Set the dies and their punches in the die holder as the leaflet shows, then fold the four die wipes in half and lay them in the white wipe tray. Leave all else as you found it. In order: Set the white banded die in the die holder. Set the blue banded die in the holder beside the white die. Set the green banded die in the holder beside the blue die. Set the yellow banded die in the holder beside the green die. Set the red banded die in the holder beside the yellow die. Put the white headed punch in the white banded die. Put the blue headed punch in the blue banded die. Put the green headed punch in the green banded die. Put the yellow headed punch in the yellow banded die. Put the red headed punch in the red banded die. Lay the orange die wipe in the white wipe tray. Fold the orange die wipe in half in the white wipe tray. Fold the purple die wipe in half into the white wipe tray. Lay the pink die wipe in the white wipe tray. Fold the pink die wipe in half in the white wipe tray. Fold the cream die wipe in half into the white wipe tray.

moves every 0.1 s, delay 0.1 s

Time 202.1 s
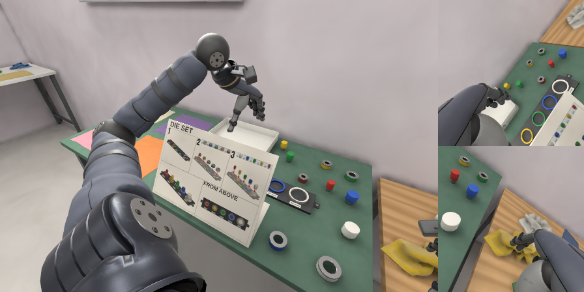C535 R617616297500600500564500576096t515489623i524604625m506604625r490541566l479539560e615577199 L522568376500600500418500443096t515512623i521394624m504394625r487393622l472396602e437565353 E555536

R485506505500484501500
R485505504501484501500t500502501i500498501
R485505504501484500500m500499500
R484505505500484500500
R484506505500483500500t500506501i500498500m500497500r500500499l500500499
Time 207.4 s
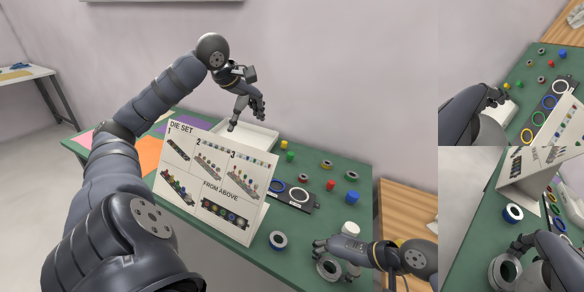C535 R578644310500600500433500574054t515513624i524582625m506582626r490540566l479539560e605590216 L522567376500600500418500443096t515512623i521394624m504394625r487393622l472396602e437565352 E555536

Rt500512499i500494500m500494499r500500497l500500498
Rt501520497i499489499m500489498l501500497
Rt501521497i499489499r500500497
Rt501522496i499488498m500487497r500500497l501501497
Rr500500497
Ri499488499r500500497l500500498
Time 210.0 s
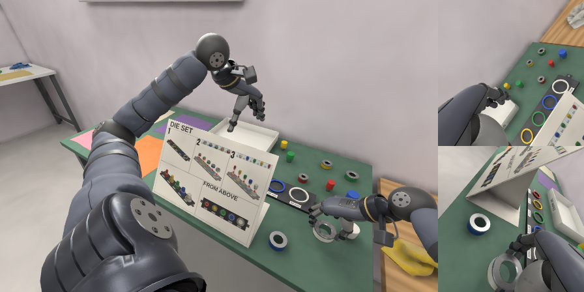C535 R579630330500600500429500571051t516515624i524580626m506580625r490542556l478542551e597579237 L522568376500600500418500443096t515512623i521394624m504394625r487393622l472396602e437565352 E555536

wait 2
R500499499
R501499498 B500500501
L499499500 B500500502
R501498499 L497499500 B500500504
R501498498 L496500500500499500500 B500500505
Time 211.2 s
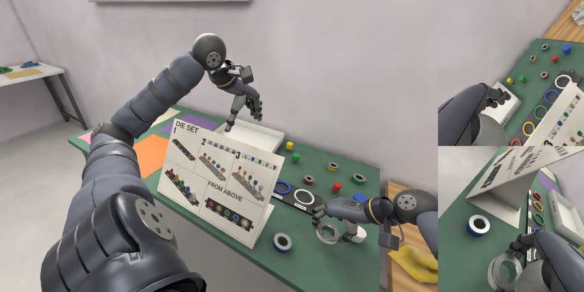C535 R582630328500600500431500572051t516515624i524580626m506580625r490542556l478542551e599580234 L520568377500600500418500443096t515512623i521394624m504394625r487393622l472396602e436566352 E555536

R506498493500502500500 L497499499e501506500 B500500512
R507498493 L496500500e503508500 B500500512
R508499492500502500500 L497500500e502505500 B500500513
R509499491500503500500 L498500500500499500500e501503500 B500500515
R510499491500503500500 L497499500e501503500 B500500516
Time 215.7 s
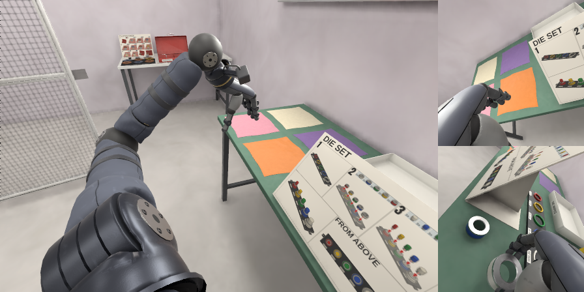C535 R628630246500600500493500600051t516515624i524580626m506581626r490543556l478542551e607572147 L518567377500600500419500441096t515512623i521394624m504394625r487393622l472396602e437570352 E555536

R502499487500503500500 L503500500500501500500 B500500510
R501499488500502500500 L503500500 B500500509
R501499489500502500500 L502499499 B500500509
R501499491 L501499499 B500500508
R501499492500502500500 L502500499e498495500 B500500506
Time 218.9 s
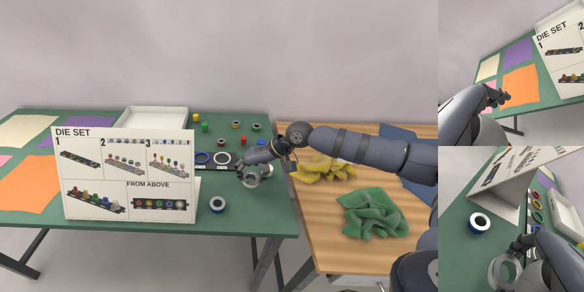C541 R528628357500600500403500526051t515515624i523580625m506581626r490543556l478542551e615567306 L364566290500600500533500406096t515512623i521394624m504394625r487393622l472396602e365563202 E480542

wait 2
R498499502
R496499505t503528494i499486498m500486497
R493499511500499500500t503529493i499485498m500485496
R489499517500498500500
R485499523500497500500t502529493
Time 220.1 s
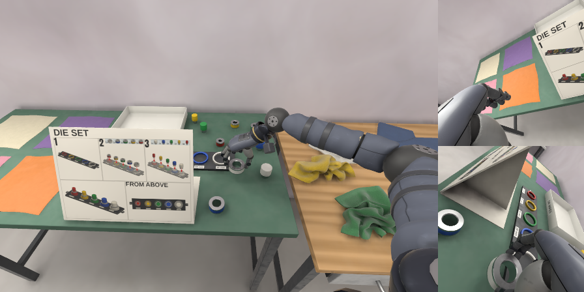C541 R516629376500600499402500519050t516515624i524580625m506580626r490543556l478542551e595575321 L364566290500600500533500406096t515512623i521394624m504394625r487393622l472396602e365563202 E480542

R482500530501497500500e467501518
R482499529501497500500
R484499524501498500500
R488500518501498500500
R492499512
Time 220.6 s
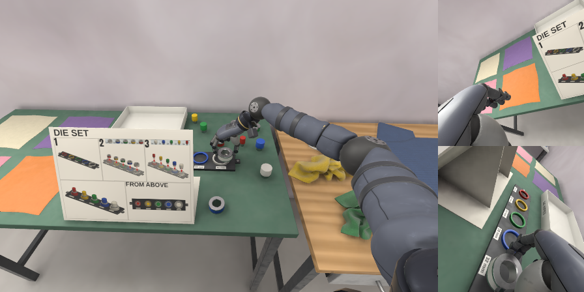C541 R507630391500600500401500514050t516515624i524580625m506580626r490543556l478542551e578576329 L364566290500600500533500406096t515512623i521394624m504394625r487393622l472396602e365563201 E480542

R495498507
R498498503500500500500
R500498501
hold
Rt500529493
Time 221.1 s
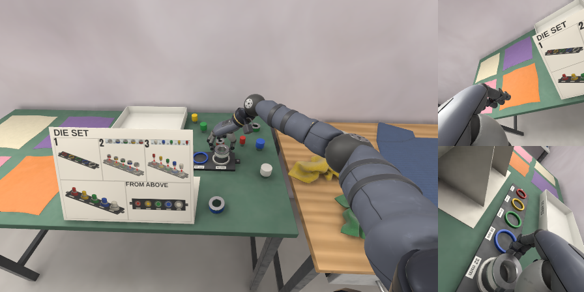C541 R505630394500600500401500514050t516515624i524580625m506580626r490543556l478542551e575576330 L364566290500600500533500406096t515512623i521394624m504394625r487393622l472396602e365563202 E480542

hold
hold
hold
R500500500
R500501500
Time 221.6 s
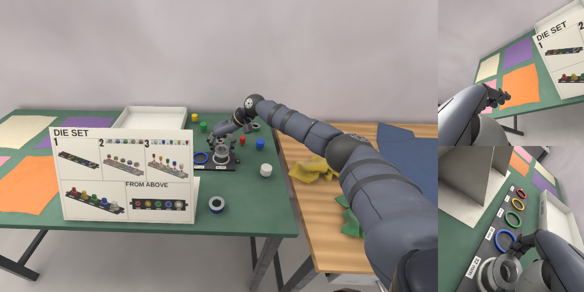C541 R505630394500600500401500514050t515515624i524580625m506580626r490543556l478542551e575576330 L364566290500600500533500406096t515512623i521394624m504394625r487393622l472396602e365563202 E480542

R499503500
R499504500
R499504500
R500503500
R500503500
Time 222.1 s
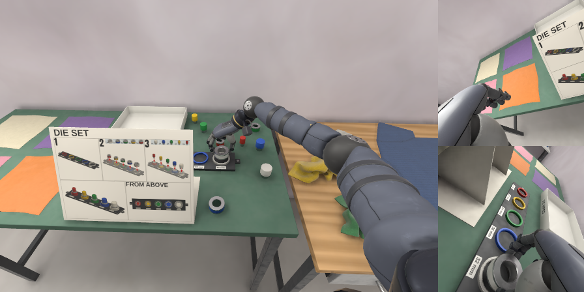C541 R505633394500600500401500513050t515515624i524580625m506581626r490543556l478542551e574577330 L364566290500600500533500406096t515512623i521394624m504394625r487393622l472396602e365563202 E480542

R500504501t503529493
R500504500
R500504499
R500504499
R500505500
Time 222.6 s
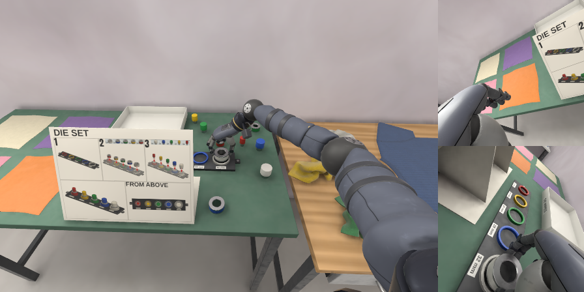C541 R505636395500600500401500514050t516515624i524580625m506580626r490543556l478542551e573578330 L364566290500600500533500406096t515512623i521394624m504394625r487393622l472396602e365563202 E480542

R500505500
R500504499
R500503499
R500503500
R500502500
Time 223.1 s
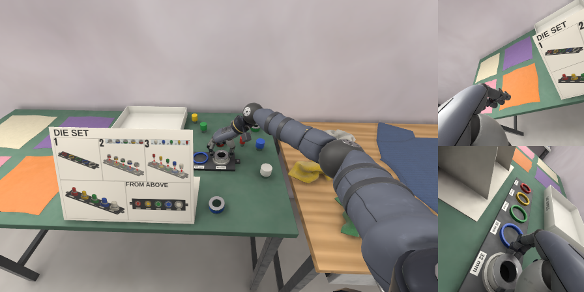C541 R505639395500600500401500514050t516515624i524580625m506580626r490543556l478542551e572580329 L364566290500600500533500406096t515512623i521394624m504394625r487393622l472396602e365563202 E480542

R500501500
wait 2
R500502499t502526494i498486498m500487497
Rt501512499i499494500m500494499
Rt500499500i500501500m500501500
R501501500500500499500t500498500i500502500m500502500
Rt500498500i500503500m500503500
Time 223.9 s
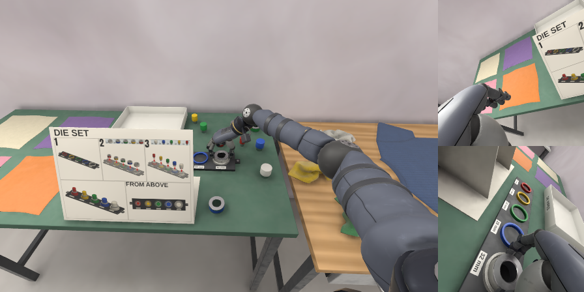C541 R505639395500600500401500514054t516513625i524582626m506582626r490543556l478542551e572580330 L364566290500600500533500406096t515512623i521394624m504394625r487393622l472396602e365563202 E480542

R500501500t500497500i500504500m500504500
Rt500490500i500509500m500509500r500499502l500499501
Rt500490500r500498506l501498506
Ri500505500m500505500r500499505l500499504
Rt500498500r500499503l500499503
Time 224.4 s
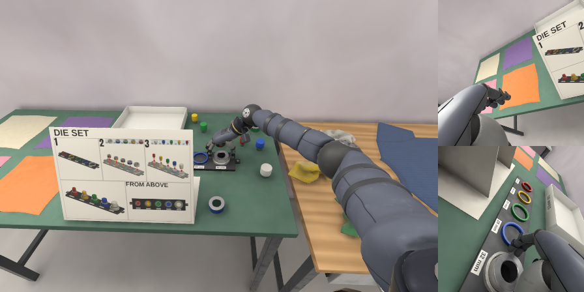C541 R505640395501600500401501514073t516503625i524591626m507591626r490541560l479540555e571580330 L364566290500600500533500406096t515512623i521394624m504394625r487393622l472396602e365563202 E480542

Rr500498504l501498503
Rl501498503
hold
Rr500500502l500500501
Rl500501501
hold
R501498500r500501501l500501501
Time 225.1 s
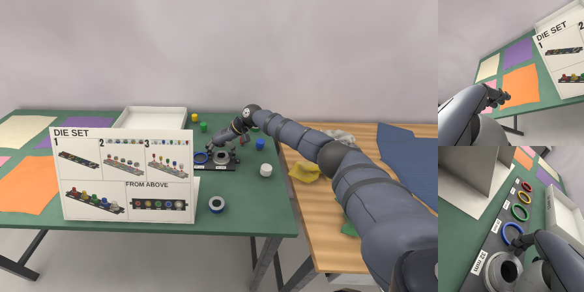C541 R505640395501600500401501514073t515503625i524591626m507591626r490540565l479538558e571580330 L364566290500600500533500406096t515512623i521394624m504394625r487393622l472396602e365563202 E480542

R501496500
R500492500
R500487499
R500482497
R501480494e512489500
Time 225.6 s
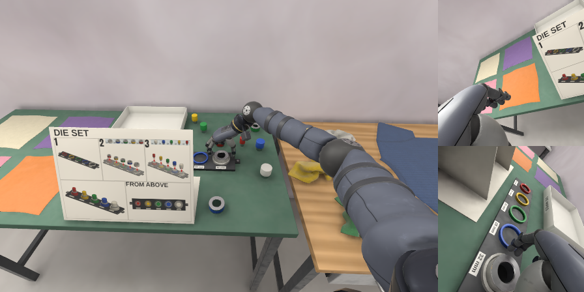C541 R505635395501600500401501514073t515503625i524591626m507591626r490540566l479539559e574578330 L364566290500600500533500406096t515512623i521394624m504394625r487393622l472396602e365563202 E480542

R504483485500505500500e525490495
R507489474500511500500e537492489
R508495466500513501500
R508498464500513501500
R507499465499512501500
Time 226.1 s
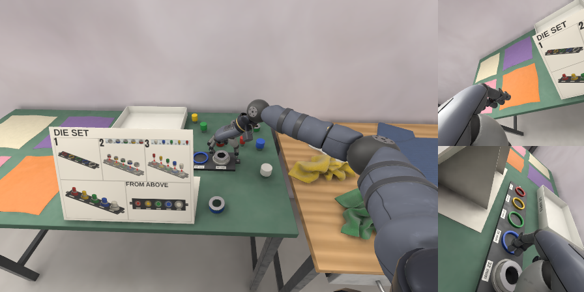C541 R508629382500600501404500529073t516503625i524591626m507591626r490540566l479539559e591573324 L364566290500600500533500406096t515512623i521394624m504394625r487393622l472396602e365563202 E480542

R507499465499512500500
R505499465499512500500
R503499465499513501500i500499500m500499500
R498501465500513500500t500503500m500498500
R492502466500513500500t499500500i500500499m500499500
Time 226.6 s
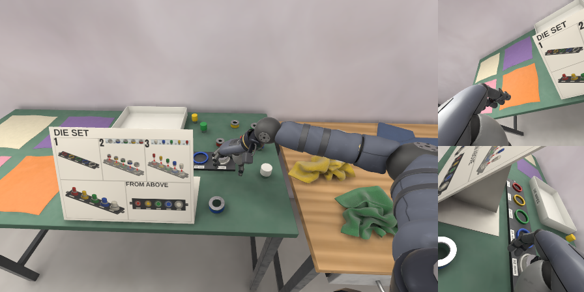C541 R510628363500600501414500551073t515503625i524591626m507591626r490540566l479539559e603572316 L364566290500600500533500406096t515512623i521394624m504394625r487393622l472396602e365563202 E480542

R487503468499513500500t500503500i500499500m500499500
R484504469499512500500t499500500
R483506470499512500500
R485510472500513500500t500499500
R490516479500509500500
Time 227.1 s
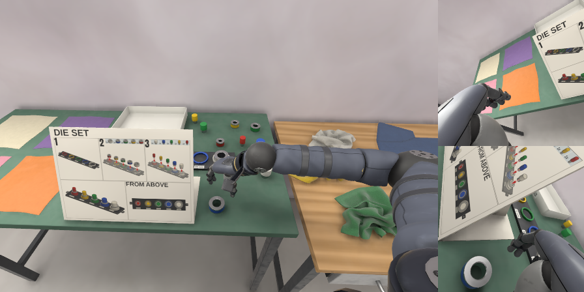C541 R502631345500600500428500570070t515505625i524590626m506590626r490540566l479539559e600579316 L364566290500600500533500406096t515512623i521394624m504394625r487393622l472396602e365563202 E480542

R495521489e493511500
R498521496e496506500
R499518500
R500513500
R500508499
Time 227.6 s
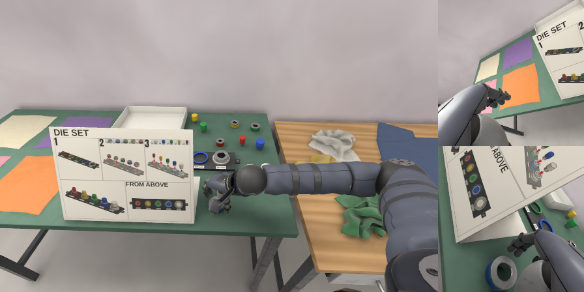C541 R500641341500600500432500574070t515504625i524590626m506590626r490540566l479539559e597583316 L364566290500600500533500406096t515512623i521394624m504394625r487393622l472396602e365563202 E480542

R500504500
hold
hold
R500499499t500501500i500499500m500498500
R499499498t500503500
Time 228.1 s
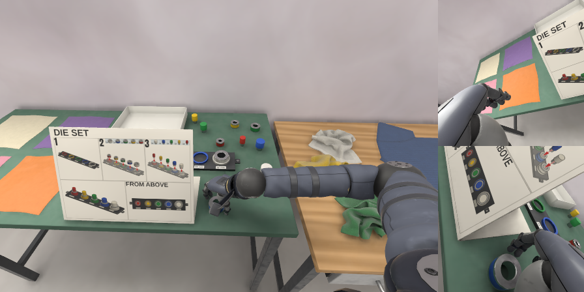C541 R500642341500600500432500574070t515504625i524589626m506589626r490540566l479539559e597584316 L364566290500600500533500406096t515512623i521394624m504394625r487393622l472396602e365563202 E480542

R499500498t500512500i500494500m500494499r500500498l500500499
Rt500504500i500496500m500495500r499500500l501500500
Rt500503500i500496500m500495500r500500501
Rt500503500i500495500m500495500r500500501l500500501
Rt500503500m500495500
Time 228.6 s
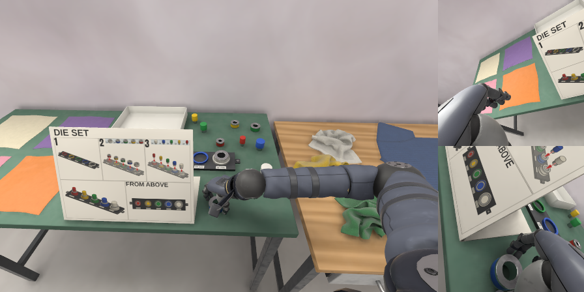C541 R500642340500600500432500574057t515511625i524584626m506582625r490540566l479539559e597584316 L364566290500600500533500406096t515512623i521394624m504394625r487393622l472396602e365563202 E480542

Rt500503500i500495500m500495500
Rt500504500i500495500m500500499
Ri500495500m500501500
Rt500504500i500500499
Rt500504500
Rt500507499i499495499m500496499r500500499l501500499
Rt501517496i499488499m500490498r500500497l501500497
Rt502527493i499483498m499485496
Rr500500497
Rt502528493i498483498m499485497r500500497l501500497
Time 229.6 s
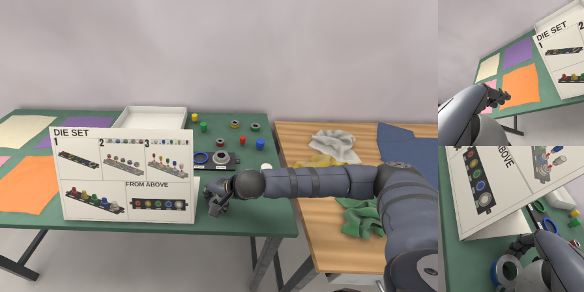C541 R500643340500600500432500574045t515519624i524578625m506580625r490540563l479539557e597584316 L364566290500600500533500406096t515512623i521394624m504394625r487393622l472396602e365563202 E480542

Rm500486497
Ri498483497r500500497
Rr500500497l500500498
hold
R501497500
R500494500i498484497r500501498l500501498
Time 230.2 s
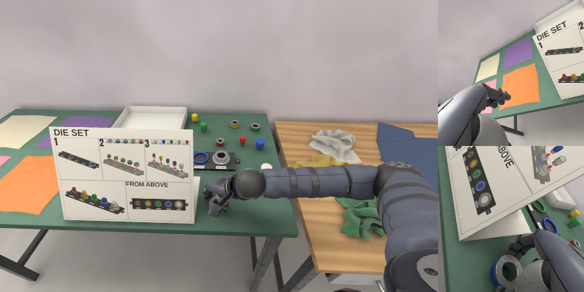C541 R500642340500600500432500574045t515518624i524577626m506579625r491540559l479539553e597584316 L364566290500600500533500406096t515512623i521394624m504394625r487393622l472396602e365563202 E480542

R500488500
R500483500
R501478503t503529492r499501499l500501499
R501476508500499500500
R504481515500493500500
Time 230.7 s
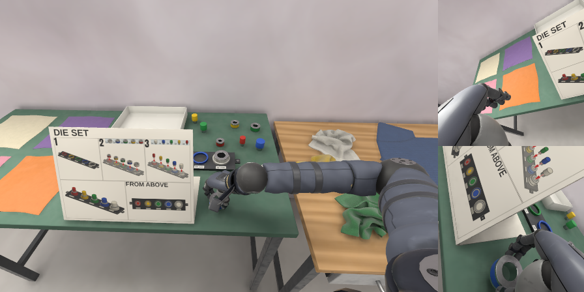C541 R500634342500600500432500573045t515518624i524577626m506579625r490541557l479541551e598580317 L364566290500600500533500406096t515512623i521394624m504394625r487393622l472396602e365563202 E480542

R507488522500487499500r500502499l500501500
R509491528500485500500
R509493530500485500500
R510494531500485500500
R509494531500484500500
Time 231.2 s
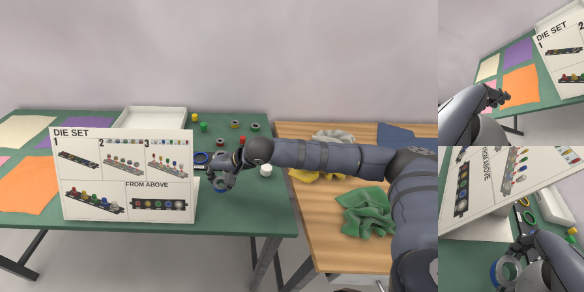C541 R504629355501600500416501555045t515518624i524577626m506579625r490543556l478542551e600573318 L364566290500600500533500406096t515512623i521394624m504394625r487393622l472396602e365563202 E480542

R506495531500484500500
R502496531500485501500
R498496532501486501500
R494497531501486500500
R491499531501487499500e471501516
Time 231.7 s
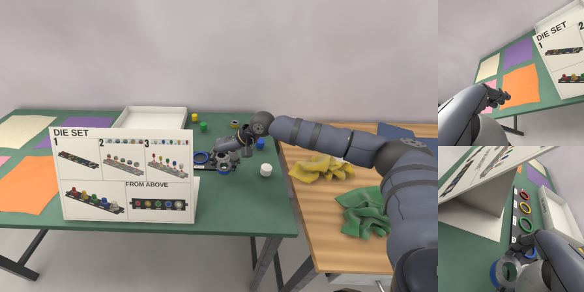C541 R506627373500600500404500529045t515518624i524577626m506579625r490543556l478542551e592573323 L364566290500600500533500406096t515512623i521394624m504394625r487393622l472396602e365563202 E480542

R489499531501487500500e467502516
R487498530500487500500e462502516
R485499528500487500500e458500515
R480500524501491500500
R476502518501495500500
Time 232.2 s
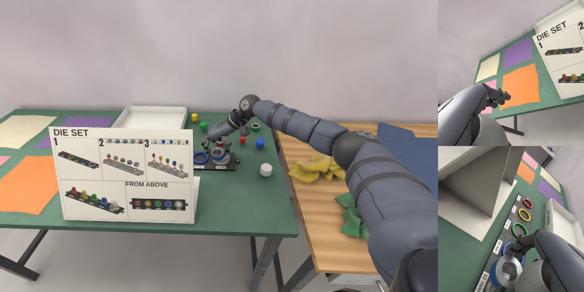C541 R499627389500600499400500505045t515518624i524577626m506579625r490543556l478542551e571573332 L364566290500600500533500406096t515512623i521394624m504394625r487393622l472396602e365563201 E480542

R474502512 L500500499
R474501508
R478501505
R484501504
R490500503
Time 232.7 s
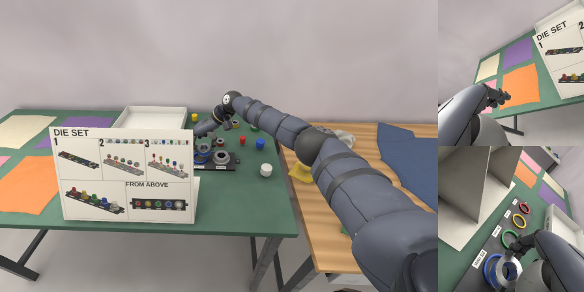C541 R486629395500600500400500502045t515518624i524577626m506579625r490543556l478542551e554573334 L364566290500600500533500406096t515512623i521394624m504394625r487393622l472396602e365563201 E480542

R494499501
R497499500
hold
R500499500500499500500
hold
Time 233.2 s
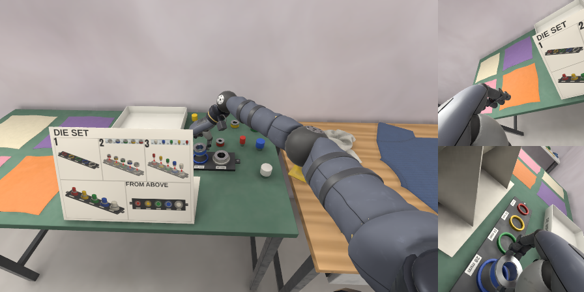C541 R483629396500600500400500502045t515518624i524577626m506579625r490543556l478542551e551573334 L364566290500600500533500406096t515512623i521394624m504394625r487393622l472396602e365563202 E480542

hold
R500498499
hold
hold
R500500500
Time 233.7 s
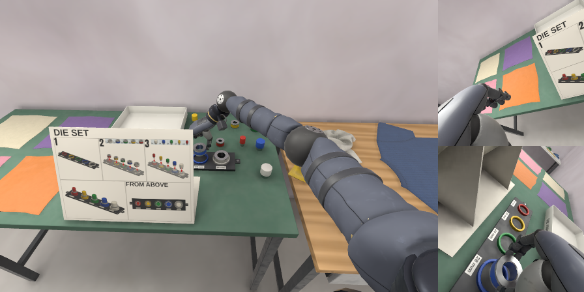C541 R483629396500600500400500501045t515518624i524577626m506579625r490543556l478542551e551573334 L364566290500600500533500406096t515512623i521394624m504394625r487393622l472396602e365563202 E480542

R500502499
R500503499
R501503499
R500504498
R500504498
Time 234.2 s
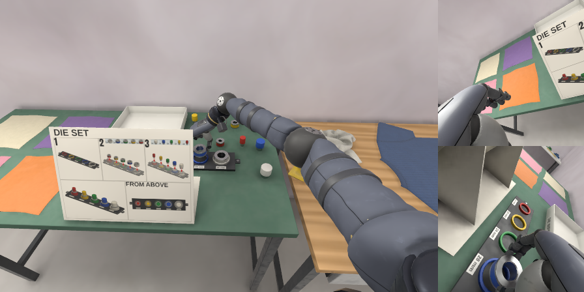C541 R483632395500600500400500501045t515518624i524577626m506579625r490543556l478542551e551574334 L364566290500600500533500406096t515512623i521394624m504394625r487393622l472396602e365563202 E480542

R500504499
R500504499
R500504499
R500504500
R500504500
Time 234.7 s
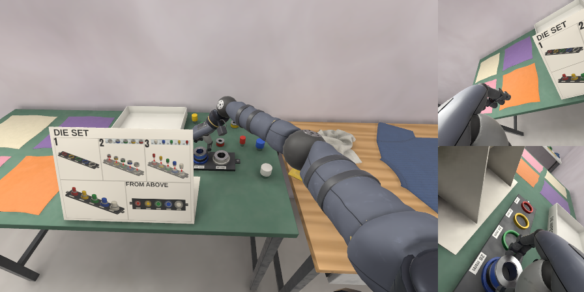C541 R483635395500600500400500501045t515518624i524577626m506579625r490543556l478542551e550576333 L364566290500600500533500406096t515512623i521394624m504394625r487393622l472396602e365563201 E480542

R501504500
R501504500
R500504500
R500504500
R500504500
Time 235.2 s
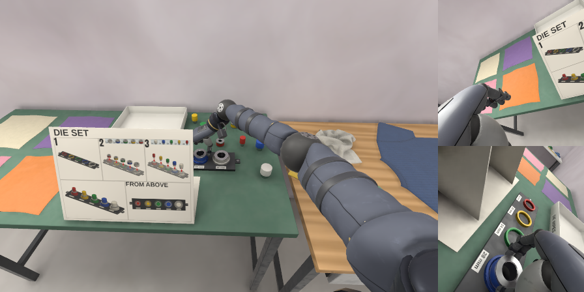C541 R483638395500600500400500501045t515518624i524577626m506579625r490543556l478542551e549577333 L364566290500600500533500406096t515512623i521394624m504394625r487393622l472396602e365563201 E480542

R500504499
R501504499
R501502500
hold
hold
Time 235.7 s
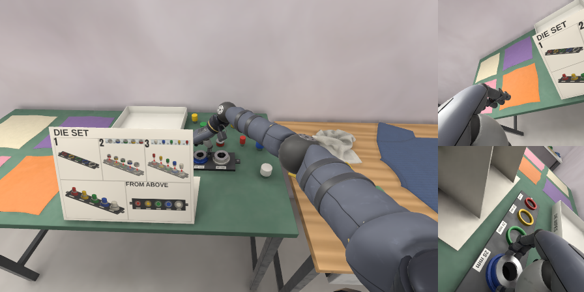C541 R483639395500600500400500501045t515518624i524577626m506579625r490543556l478542551e548578333 L364566290500600500533500406096t515512623i521394624m504394625r487393622l472396602e365563202 E480542

hold
R500501499t502522495i498488498m500490498
Rt500507499i499496500m500497500
Rt500499500i500501500m500501500
Rt500498500i500502500m500502500
R501501500t501497500i500503500m500503500
Rt501496500i500504500m500504500
Rt500489500i500509500m500510500r500498504l501498502
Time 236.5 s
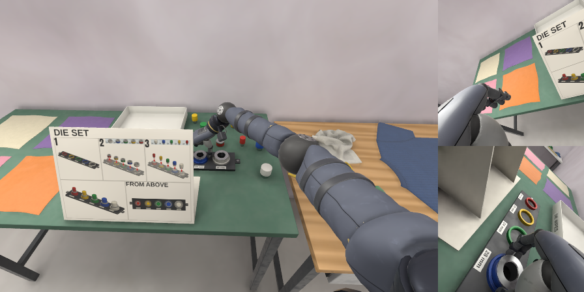C541 R483640395500600500400500501052t515514624i524581626m506582625r490543556l478542551e548578333 L364566290500600500533500406096t515512623i521394624m504394625r487393622l472396602e365563202 E480542

Rt500491500i500506500m500511500r500499503l500499503
Rt500494500m500508500r500498507l501498506
Rt500499500m500499500r500500504l500499504
Rm500495500r500499503
Rr500500502l500500502
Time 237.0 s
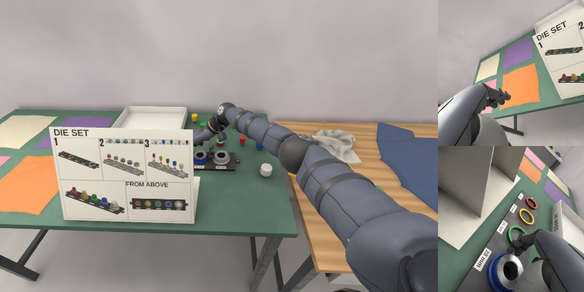C541 R483640395500600500400500501067t515506625i524587626m506590626r490541562l478540557e548578333 L364566290500600500533500406096t515512623i521394624m504394625r487393622l472396602e365563202 E480542

Rr500500502
Rr500500502
Rr500500502l500500501
Rl500500501 E500502
Rr500499501 E500519
E500546
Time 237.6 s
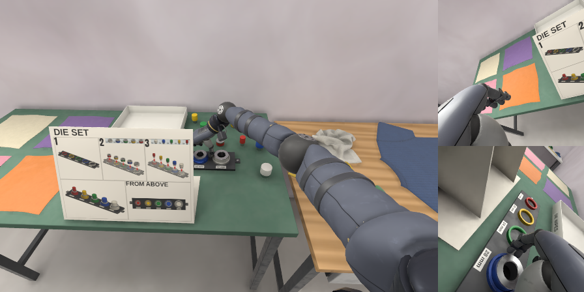C542 R483639395500600500400500501066t515506625i524587626m506587626r490541566l478540559e548578333 L364565290500600500533500406096t515512623i521394624m504394625r487393622l472396602e365563202 E480543

E500573
E500585
E500574
hold
hold
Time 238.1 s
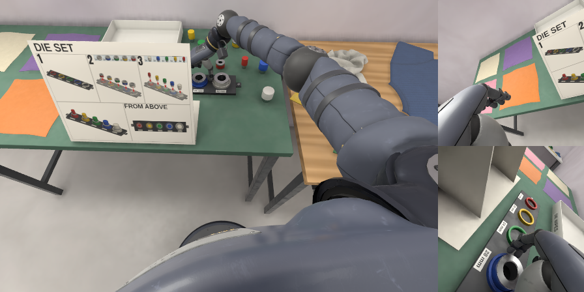C564 R483633401500600500400500502066t515506625i524587626m506587626r490540566l478540559e549572339 L364559296500600500533500406096t515512623i521394624m504394625r487393622l472396602e365556208 E480564

hold
hold
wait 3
R500497500
R500494500
R500488500
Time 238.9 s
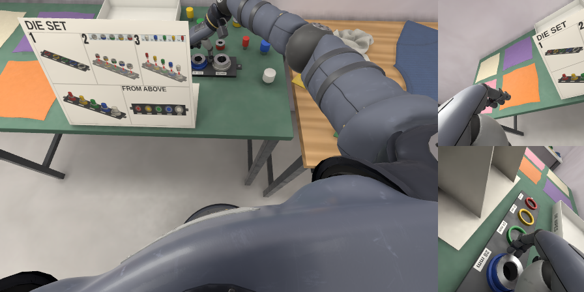C565 R483632402500600500400500502066t515506625i524587626m506587626r490540566l478540559e549571339 L364559297500600500533500406096t515512623i521394624m504394625r487393622l472396602e365556209 E480566

R500483500
R504478502
R509475504500502500500i500501500e512487505
R518480509500507500500e519488504
R526488514500511500500t500499500m500501500
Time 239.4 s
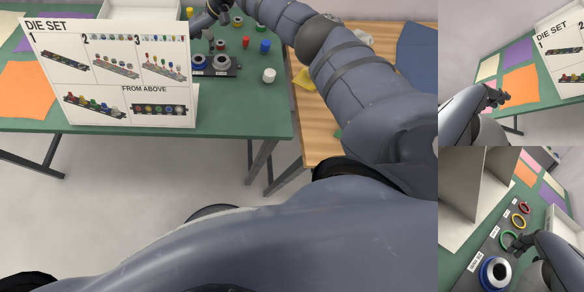C565 R486622403500600500400500504066t515506625i524587626m506587626r490540566l478540559e556566341 L364559297500600500533500406096t515512623i521394624m504394625r487393622l472396602e365556209 E480566

R530494517500512500500
R531496518500512500500i500501500
R531497517500512500500
R531497517500512500500t500499500m500501500
R532496518500512500500
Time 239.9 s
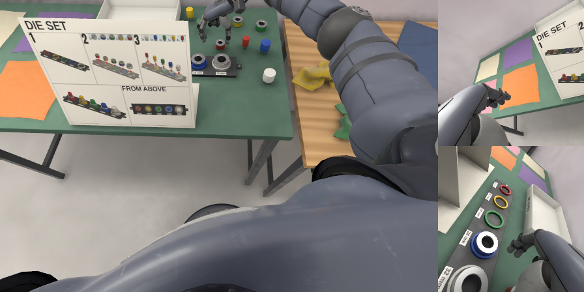C565 R503618412500600500404500527068t515506625i524588626m506588625r490540566l478540559e566564340 L364559297500600500533500406096t515512623i521394624m504394625r487393622l472396602e365556209 E480566

R531496517500512500500i500501500
R529497516500511500500
R526498515500510500500t500499500e507494500
R522498512500508500500
R517497509500506500500
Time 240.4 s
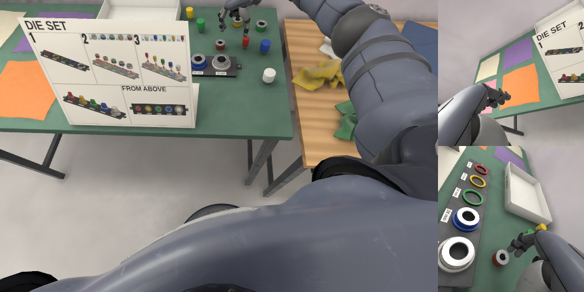C565 R519617421500600500411500546069t515505625i524589626m506589625r490540566l478540559e570562340 L364559297500600500533500406096t515512623i521394624m504394625r487393622l472396602e365556209 E480566

R511498506500504500500
R506499504500503500500
R503500502
hold
hold
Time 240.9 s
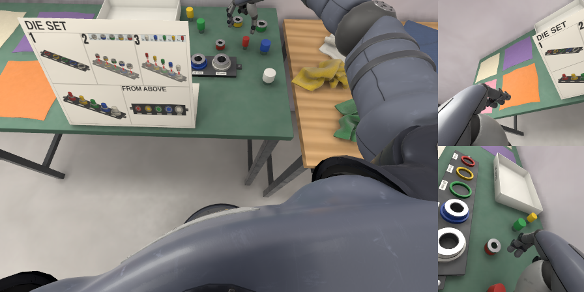C565 R523616424500600500414500552070t515504625i524589626m506589625r490540566l478540559e571562340 L364559297500600500533500406096t515512623i521394624m504394625r487393622l472396602e365556209 E480566

hold
R502500499 B501500501
R502500497 L500500499 B502500502
R503500496 L499500498 B503500503
R504500495 L499500498 B505500504
R506500494 L499500498500499500500 B506500505
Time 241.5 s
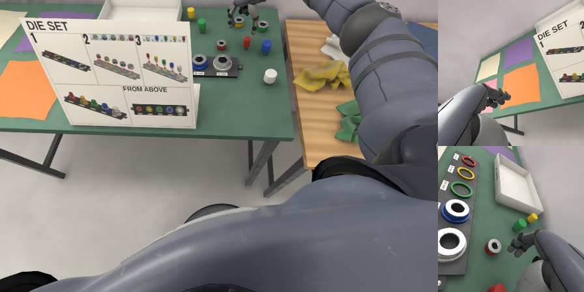C565 R525616422500600500414500552070t515504625i524589626m506589625r490540566l478540559e574562339 L364559296500600500533500406096t515512623i521394624m504394625r487393622l472396602e365556208 E480566

R507500493500501500500 L499500498 B507500506
R509500492 L499501498 B509500507
R511500490500501500500 L499500498 B510500508
R513501489500502500500 L499500498e500505502 B511500509
R515500488 L499500498500499500500e500506502 B512500510
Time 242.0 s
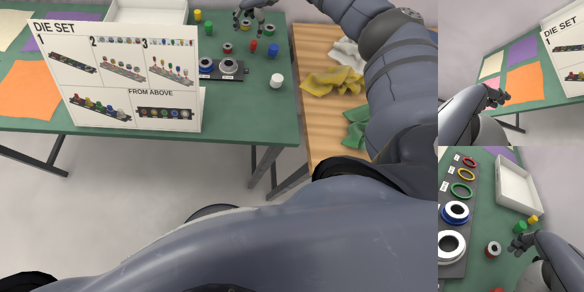C565 R530616417500600500416500554070t515504625i524589626m506589625r490540566l478540559e585562335 L364559295500600500534500406096t515512623i521394624m504394625r487393622l472396602e365557208 E480566

R516500487500502500500e523496490 L499500498e501503501 B513500510
R517500486 Le501502501 B513500511
R519500484500502500500 L500500498 B514500511
R519500483 L500500498 B515500512
R520500483499502500500 L499500499 B516500512
